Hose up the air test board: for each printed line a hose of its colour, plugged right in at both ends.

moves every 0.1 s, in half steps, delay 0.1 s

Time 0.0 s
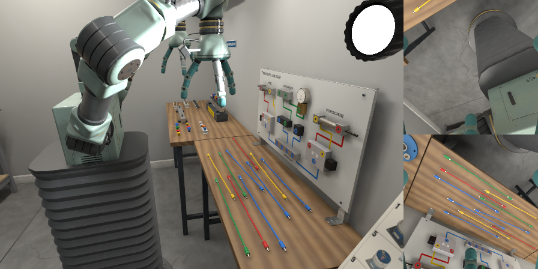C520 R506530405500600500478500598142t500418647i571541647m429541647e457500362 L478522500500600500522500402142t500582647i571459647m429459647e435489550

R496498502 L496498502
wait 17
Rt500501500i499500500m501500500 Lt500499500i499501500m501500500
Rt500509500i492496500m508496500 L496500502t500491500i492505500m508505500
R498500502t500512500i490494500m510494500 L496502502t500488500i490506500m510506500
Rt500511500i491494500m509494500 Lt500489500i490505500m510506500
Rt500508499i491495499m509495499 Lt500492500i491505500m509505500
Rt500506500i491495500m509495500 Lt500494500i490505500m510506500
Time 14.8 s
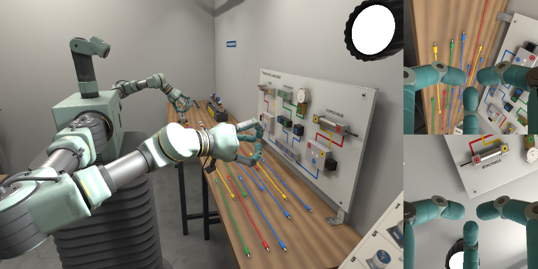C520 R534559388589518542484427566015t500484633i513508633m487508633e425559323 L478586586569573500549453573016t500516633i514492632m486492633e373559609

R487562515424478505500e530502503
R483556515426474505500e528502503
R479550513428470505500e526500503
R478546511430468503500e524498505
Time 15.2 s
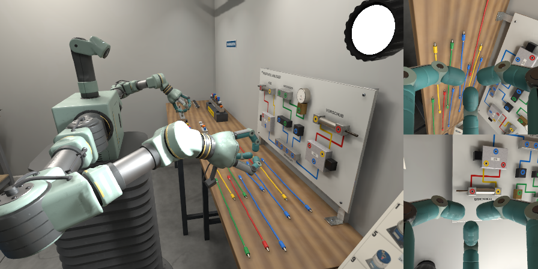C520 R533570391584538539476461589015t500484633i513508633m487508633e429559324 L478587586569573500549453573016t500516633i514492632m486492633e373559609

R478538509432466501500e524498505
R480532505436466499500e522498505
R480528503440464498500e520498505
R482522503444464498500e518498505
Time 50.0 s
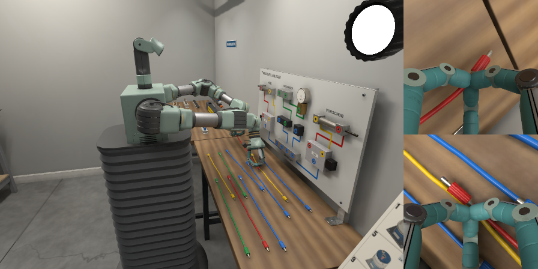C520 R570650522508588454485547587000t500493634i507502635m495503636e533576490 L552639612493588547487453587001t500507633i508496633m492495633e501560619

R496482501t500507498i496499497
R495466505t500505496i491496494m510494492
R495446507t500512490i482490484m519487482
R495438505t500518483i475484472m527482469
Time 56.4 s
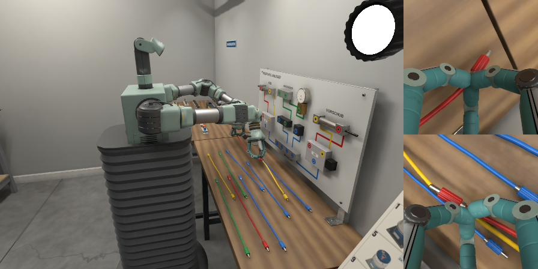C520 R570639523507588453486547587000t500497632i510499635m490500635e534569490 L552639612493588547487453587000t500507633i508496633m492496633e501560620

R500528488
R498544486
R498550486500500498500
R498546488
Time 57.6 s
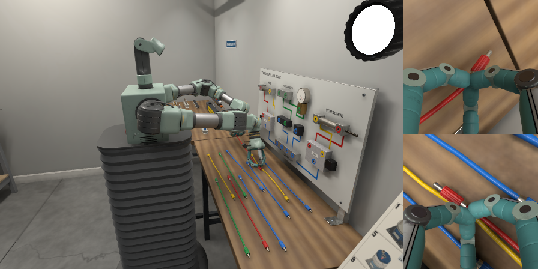C520 R570651522508588454487547587000t500498632i510500635m490501635e533577490 L552639611493588546487453587000t500506633i508496633m492495633e501560620

R496496497500500500500
hold
hold
Li473515470
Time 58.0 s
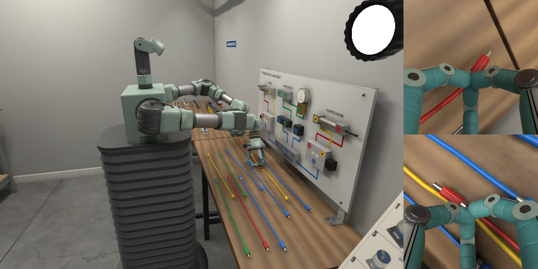C520 R570651522507589454487547587000t500498632i510500635m490501635e533577490 L552639612493588547487453587000t500506633i508496633m492495633e501560620

hold
R496496497500500500500
hold
hold
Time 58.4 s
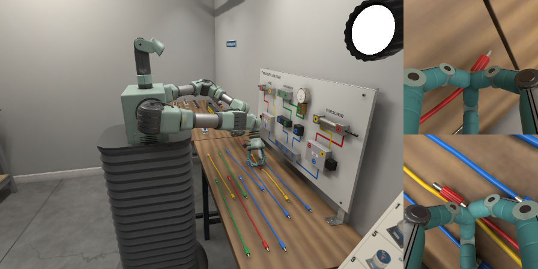C520 R570651522507589454487546588000t500498632i510500635m490501635e533577490 L552639612493588547487453587000t500506633i508496633m492495633e501560620

hold
R496496497
hold
hold
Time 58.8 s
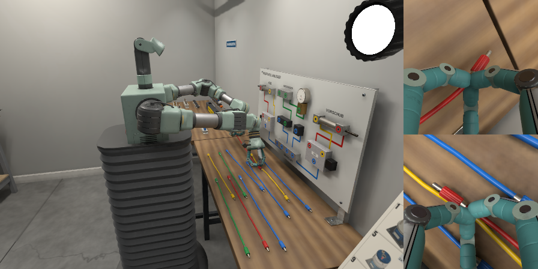C520 R570651523507589454486546588000t500497632i510500635m490501635e532577491 L552639612493588547487453587000t500506633i508496633m492495633e501560620

hold
hold
Rt500516484i470487469m530487468
Rt500506491i481493482m519493481
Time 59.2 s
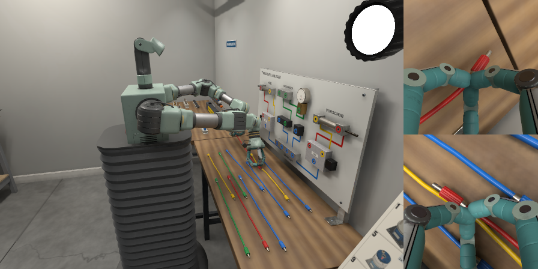C520 R570651523507589454487546588000t500497632i510500635m490501635e532577491 L552639612493588547487453587000t500506633i508496633m492495633e501560620

Rt500493499i497502494m503502494
Rt500487501i504508498m495506497
Rt500486502i504510499m494507499
Rt500491502i505508500m495508500
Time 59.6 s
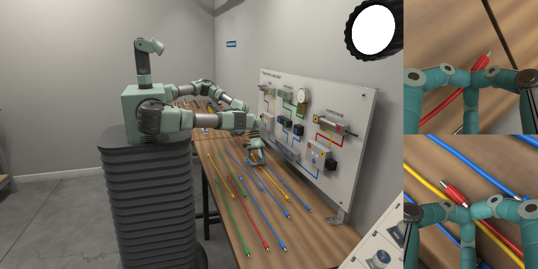C520 R570651523507588454487547587008t500489632i511504632m488504632e532577491 L552639612493588547487453587000t500507633i508497633m492496633e501560620

Rt500498500i502504500m498504500
Ri501502501m501501500
R496498497
hold
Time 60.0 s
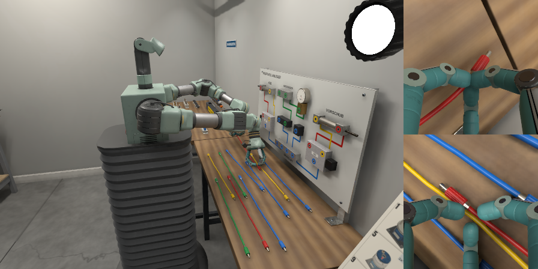C520 R570651523507589454486547587017t500484632i514509632m485508632e532577491 L552639612493588547487453587000t500507633i508497633m492496633e501560620

hold
hold
hold
R494498497
hold
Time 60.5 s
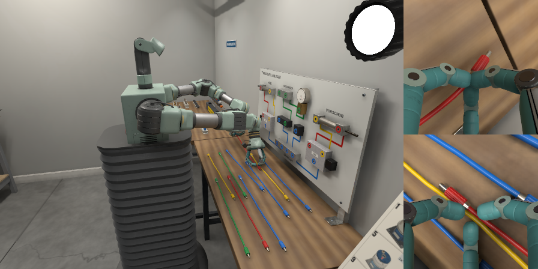C520 R570651523507589454486546588016t500484632i514509632m486508632e532577491 L552639612493588547487453587000t500507633i508497633m492496633e501560620

hold
Ri501500500
Ri501500501
hold
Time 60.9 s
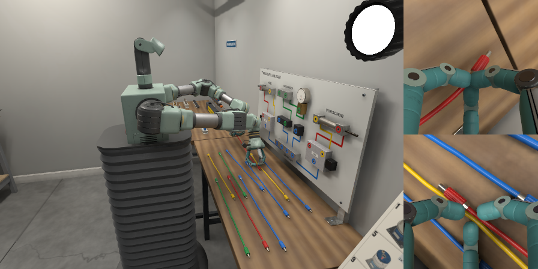C520 R570651523507589454486546588016t500484632i514508632m486508632e532577490 L552639612493588547487453587000t500507633i508497633m492496633e501560620

hold
hold
Ri496498501m504498501
Ri491495501m509495501
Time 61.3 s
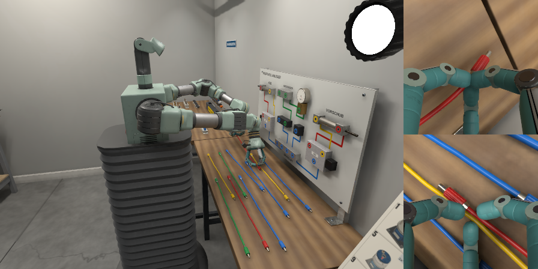C520 R570651523507589454486546588016t500484632i514508633m486508632e532577490 L552639612493588547487453587000t500507633i508497633m492496633e501560620

Ri491495501m509495501
Ri491495501m509495501
Ri490496501m510496501
Ri490496499m510496500
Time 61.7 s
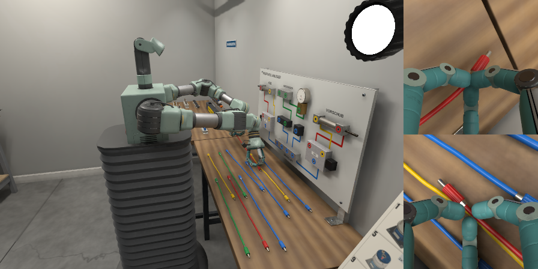C520 R569650523507589454486546588009t500484632i510504636m490504636e532577491 L552639612493588547487453587000t500507633i508496633m492496633e501560620

R497502491498500500500i488495497m512496498
Ri486495494m514495495
Ri485495493m515495493
Ri484495492m516495492
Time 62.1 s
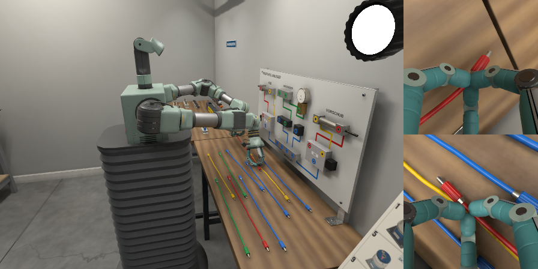C520 R569650524508589454486547587006t500484632i508501640m491501640e532576491 L552639612493588547487453587000t500506633i508496633m492495633e501560620

Ri485496492
hold
hold
R503508482t500505501i492501493m508501493
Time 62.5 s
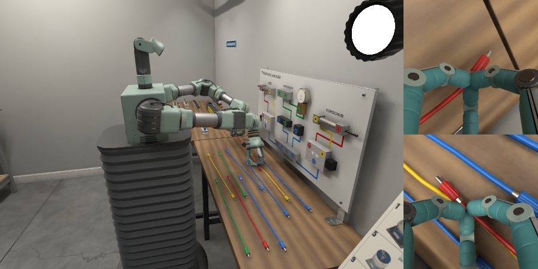C520 R569650524508588454486547587005t500484632i508499640m492499640e532576491 L552639612493588546487453587000t500506633i508496633m492495633e501560619

R504512476
R504512476t500506500m508501493
Rt500506500
Rt500506500i492500496m507499496
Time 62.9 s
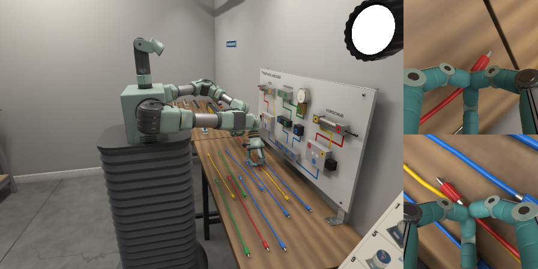C520 R570650523508589454486546587003t500490633i509501637m491501637e532577491 L552639612493588546487453587000t500506633i508496633m492495633e501560619

Rt500505500i493500496m507499496
Rt500504497i488496492m512496492
Rt500512490i477489480m522489480
R502504488t500518483i470484467m530484467
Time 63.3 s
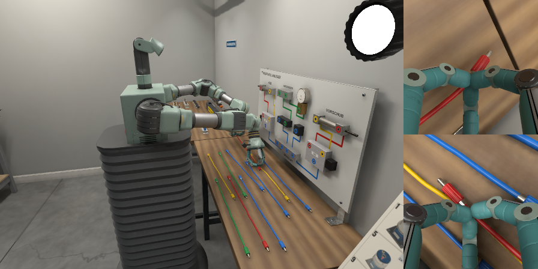C520 R570650523508589454486547587001t500493633i509503636m491503636e532577490 L552639612493588547487453587000t500506633i508496633m492495633e501560619

R500498490t500520481i468483463m532483463
R499484494t500520482i468483464
R499468496m531484465
R498448500
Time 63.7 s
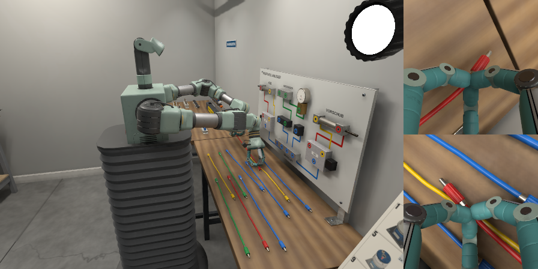C520 R570650522507588454486547587000t500493633i508503636m493502635e533577490 L552639612493588547487453587000t500506633i508496633m492495633e501560619

R495438503
R495442503
R496456501
Rt500520481
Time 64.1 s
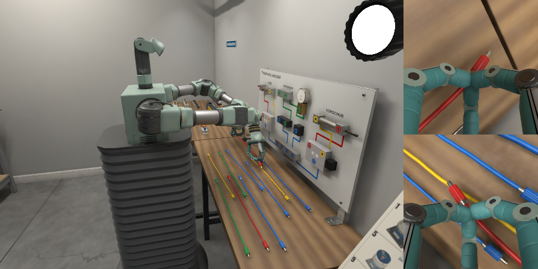C520 R570641523508588453486547587000t500493633i508502636m493502636e534571490 L552639612493588547487453587000t500507633i508497633m492496633e501560620

R498486498
hold
hold
hold
hold
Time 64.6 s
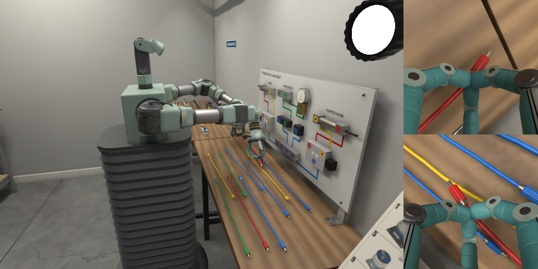C520 R570639523507588453487547587000t500493633i508502636m493502636e534569490 L552639612493588547487453587000t500507633i508497633m492496633e501560620

R488494496505496495500 L490494496499506496500
R478490497510490489500 L483488495498512489500
R468484497515482480500 L473478492495522483500
R460478500520476475500 L466468486494530477500
R454472507525472470500 L464456482494536475500
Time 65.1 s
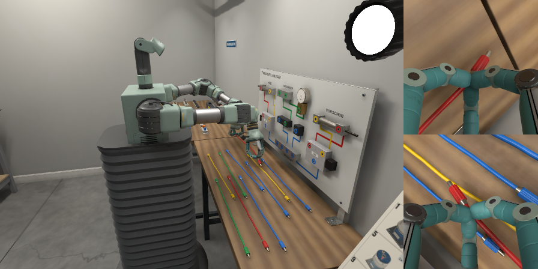C520 R568638523514589457485544588000t500493633i508502636m493502636e536566484 L550638612499589546490454588000t500507633i508497633m492496633e497559624

R455466513525470470500 L465448478492538474500
R460464520525468470500 L472438475492538474500
R466462525525468470500 L476432474492538472500
R471460530525470470500 L480426471492538472500
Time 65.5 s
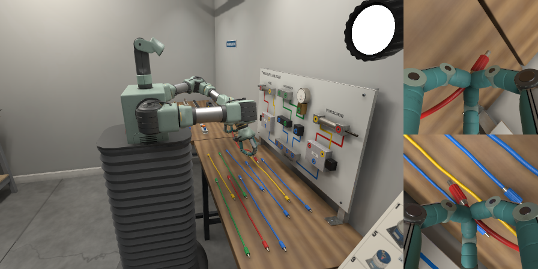C520 R562634526535590474477535591000t500493633i508502636m493502636e539561473 L545631609521589540502458591000t500507633i508497633m492496633e487557633

R474456536525470470500 L483422469492538472500
R478454539525470468500 L489414468492538472500
R479454543525470468500 L491410466494538473500
R485452546525470468500 L497408465494538473500
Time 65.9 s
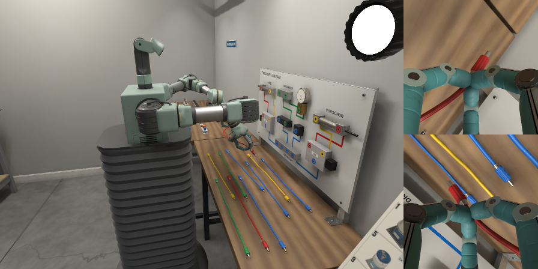C520 R558627532553585494466527590000t500493633i508502636m493502636e540559469 L544619604542586530515461591000t500507633i508497633m492496634e476554640

R488452549525470470500 L499406465492538472500
R492452551525468470500 L504404464492538474500
R494452552525468468500 L508402465492538474500
R498452552525468468500m531485464 L512402465492538472500
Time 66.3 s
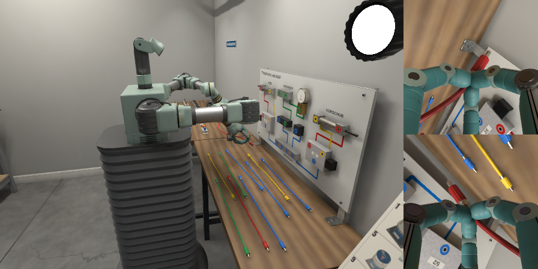C520 R557620541566574516455521587000t500493633i508502636m493502636e541560467 L544604598560579516528461587000t500507634i508497633m492496634e467552645

R500452553527470468500 L514404464492538472500
R504454553527470468500 L517404466492538472500
R506454552525470468500 L521406467492540472500
R508458552525468468500 L525410470492540472500
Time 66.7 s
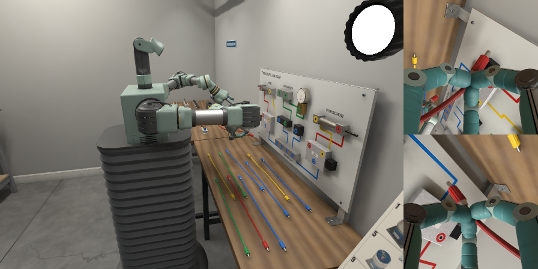C520 R557612550573557538444517581000t500493633i509502636m493502636e541564465 L547588593572569499541459582000t500507634i508497633m492496634e460551647

R510460550525468468500 L527414472492538472500
R513462547525468468500 L528418474493538470500
R515464543525470468500 L532424475493538470500
R516466539525470468500 L536432477492538472500
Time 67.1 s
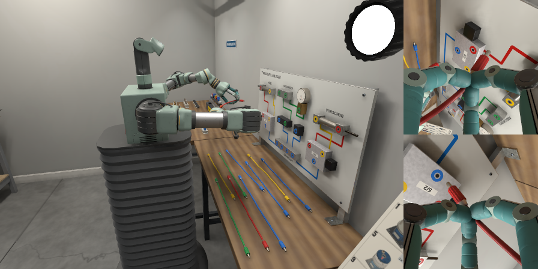C520 R559605560573538557434517573000t500493633i508502636m493502636e541568462 L552574588580557479551455573000t500507634i508497633m492496634e456551649

R518470537525470468500 L539438482494536475500t500479480e506504499
R523472534518478477500 L547442485495526481500e524494492
R525474532 L553444486e539486486
R525478524505494495500 L550458490499506494500e541484484
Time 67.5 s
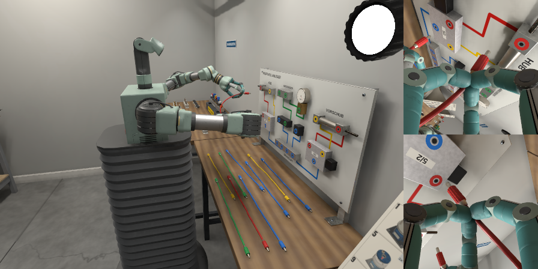C520 R562600567567517572426519564000t500493633i508502636m493502636e541571459 L559564585581545461558450564000t500507634i508497633m492496634e456552649

R520484515 L542474492
L525486496
R504494501 L512492498
hold
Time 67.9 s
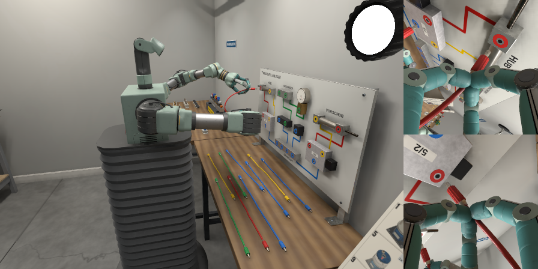C520 R566597571565514574425520563000t500493633i508502636m493502636e541569461 L567559584581542459559449563000t500507634i508497633m492496634e462549646

hold
hold
hold
hold
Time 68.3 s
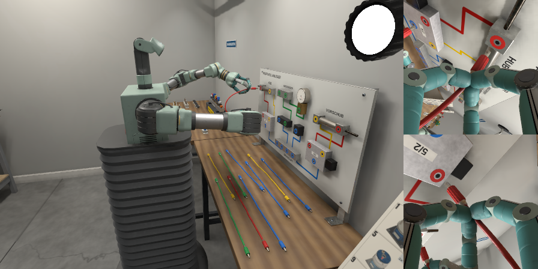C520 R566597571565514574425520563000t500493633i508502636m493502636e541569461 L567558584581542459559449563000t500507634i508497633m492496634e462549646

R498496498 L497498495
R500496498
L497498495
hold
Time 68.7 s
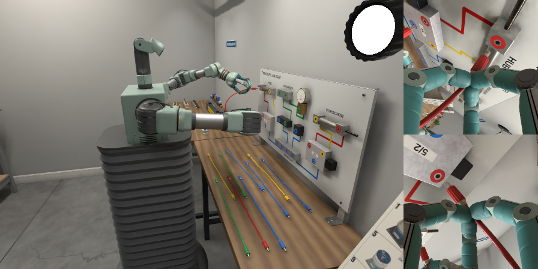C520 R566597571565514574425520563000t500493633i508502636m493502636e541569461 L567559584581542459559449563000t500507634i508497633m492496634e463549646

hold
hold
R507496497 L504496501
R513494496e501486504 L509494507
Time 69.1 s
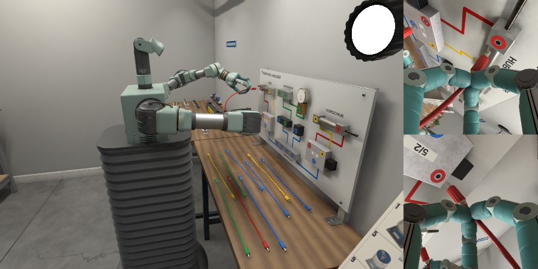C520 R566597571565514574425520563000t500493633i508502636m493502636e541569461 L567559584581542459559449563000t500507634i508497633m492496634e463549646

R521494495e502484502 L514492512
R523494496e500490498 L514490512
R518492499e500494500 L513490506
R514490502e499496504 L513494496
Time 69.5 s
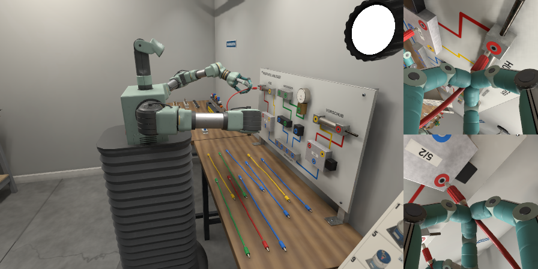C520 R569597571565514574425520563000t500493633i508502636m493502636e541567461 L569558586581542459559449563000t500507634i508497633m492496634e463550646

R510494504e500494512 L511500492
R507494505e500492512 L510498489
R510492502500496502500e500488500 L509498491501496496500
R511492498499494506500 L509498491501490492500
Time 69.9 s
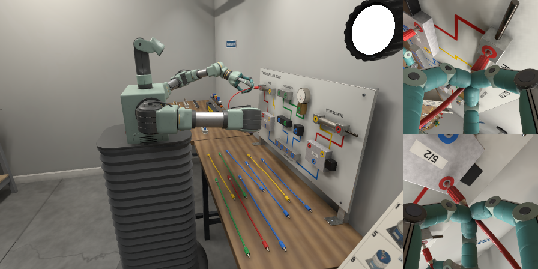C520 R571596572565514574425520563000t500493633i508502636m493502636e541566461 L572558586581542459559449563000t500507634i508497633m492496634e465549645

R513492492499492506500 L511500494502488490500
R516494490499492506500 L515504494502488490500
R517496493 L515504496
Li472515470m528516469
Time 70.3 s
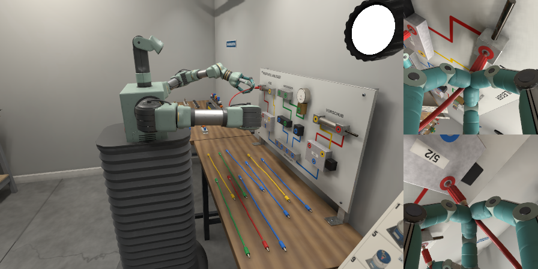C520 R572595572562516577422518559000t500493633i508503636m493502636e541564460 L573558585585539464553446565000t500506634i508496633m492496634e466549645

R511500498500500502500
hold
hold
hold
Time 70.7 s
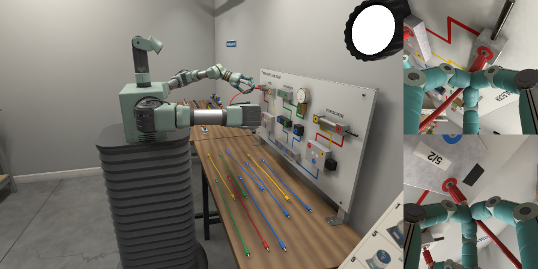C520 R573595571561517578420517558000t500493633i508503636m493502636e541563459 L573558585586538465551445566000t500506633i508496633m492495634e467549645

hold
R517498495 L516502503
R527498494 L525506506
R539498494 L537508510
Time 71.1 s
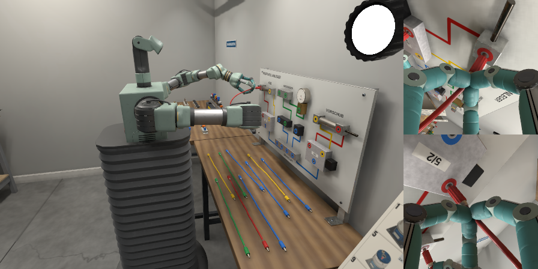C520 R574595572560517578420517558000t500493633i508503636m493502636e541563459 L574558585586538465551445566000t500506633i508496633m492495634e467549644

R549498496 L545508511
R557500497 L553508512
R561500498 L557510511
R559500497m531483464 Li472517471
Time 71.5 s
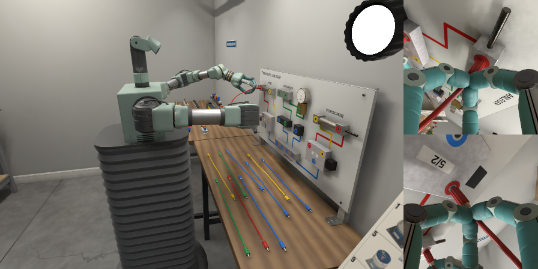C520 R575595572559518579420516557000t500494633i508504636m493503635e541563459 L576558586586537465551445566000t500505633i508495633m492494633e470550643

L547510508
Lt500483482
Lt500483483m528519470
hold
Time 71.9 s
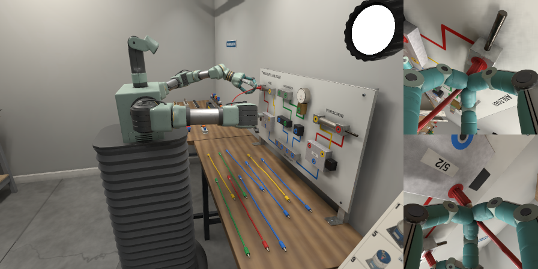C520 R577595572559518579419516557000t500495632i508505636m492504635e541563459 L577558587586537464551445565001t500503631i508493632m492492633e471550643

hold
hold
R531500495 L524508502
R517500495 L506506499
R509498493 L492504497
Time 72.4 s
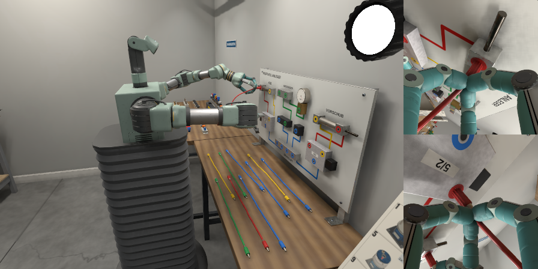C520 R577595572559518579419516557000t500495632i508505635m492505635e541563459 L577558586586537464552445565001t500503631i508493632m492492633e471550643

R503496494 L485500496
R501494494 L485498496
R503494494e500494502 L487498494
R505494495e500494502 Lt500482482i472517470m528518468
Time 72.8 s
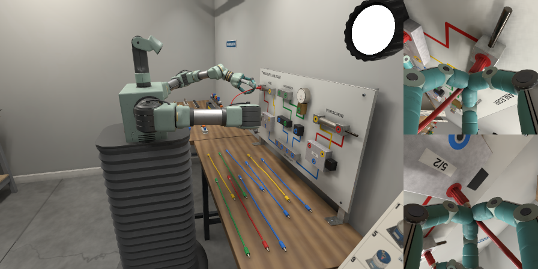C520 R576595572560518578420516558000t500495633i508504636m492504635e541563459 L575558586586538465551445566000t500504632i508495633m492494634e468550644

Re501492504 Li472516469m529517468
Lt500481481i472516469m529517467e500504500
hold
hold
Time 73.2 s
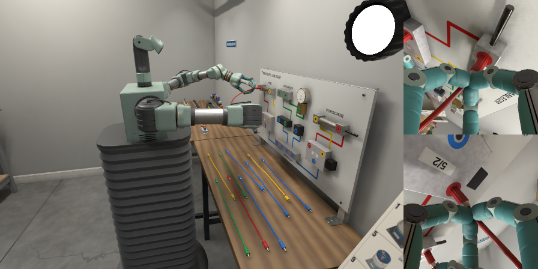C520 R575595572560518578420516558000t500495633i508504636m492504635e541562459 L574559586586538465551445566000t500505633i508496634m492495635e467550645

hold
Lt500480480
hold
Li471516468
R507494497t500515485i473485471m527485471 Lt500484484i475513474m525514473
R509494497t500503493i487493486m512494486 L498496498t500497493i489506488m512507487
Rt500491499i503503496m496503496 Lt500509498i504497497m497498496
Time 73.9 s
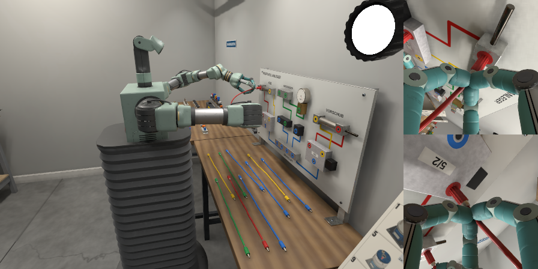C520 R575595572560518578420516558000t500494633i508504636m492503635e541562459 L574559586586538465551445566000t500505633i508497634m492496635e467550645

R511494496t500488500i507506497m492506497 L500496500t500512499i508494499m493495498
R506492489t500488502i508506499m491507499 L497492504t500512501i509491500m492492499
R499492484t500494502i507504500m493505501 L491488507t500506501m493494501
R486490472m498502501 L480480513i503498501m497498501
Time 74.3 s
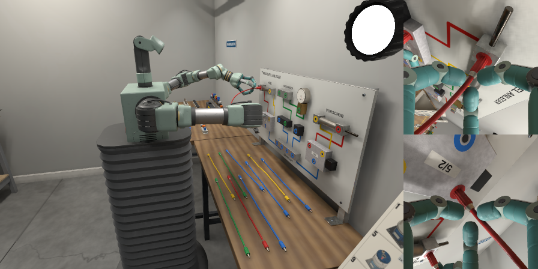C520 R577595571561517577421517559019t500482632i515509632m485508632e541561459 L574558586586538465551445566018t500518632i515491632m485491632e466550645

R474488459i501500500 L465472517i500500501m500500501
R465490454i499499501 L436472510501492508500
R457494453 L403478497503480519500i499501500m501501500
R453500450498502502500 L377484483506472527500
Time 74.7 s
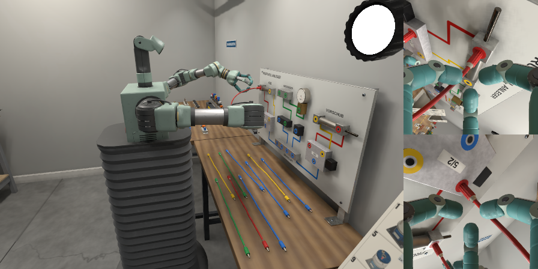C520 R574593565561517577421517559022t500481633i517510633m484510633e541561454 L568555589586540467551446567021t500518632i516490633m484490633e462548646

R453506440495506505500 L366486479507470532500
R457510428488514512500 L368488475507472535500
R462514421483522520500e496464471 L377490472506474537500e486428488
R467518414478526525500 L393498463508476540500
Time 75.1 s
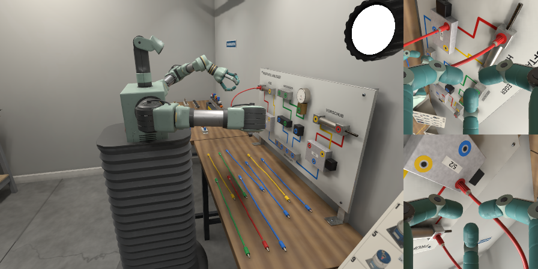C520 R567595555563523574423516561021t500482633i516509633m484509633e541561446 L547554586582555482548453574020t500518632i516491633m484491633e455541647

R472522407475528528500 L410508453508476542500
R477524401473530528500 L434528441509474544500
R484526398475528528500 L458546431510472542500
R488528399476528526500e491456468 L476566421512470540500
